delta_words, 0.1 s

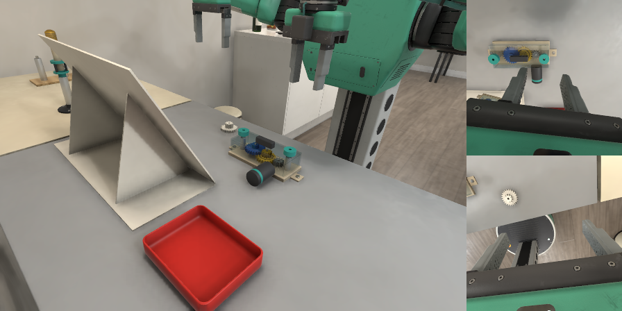R -59 118 846, 0 100 0, -68 0 74, 110. L 148 142 540, 1 100 1, 59 0 -81, 50. Base. Camera 354, 1 51 86, 100 -3 0

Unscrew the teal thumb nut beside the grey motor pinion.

R right 0 L left 3 down 46 near 12 cw 5 B500500500
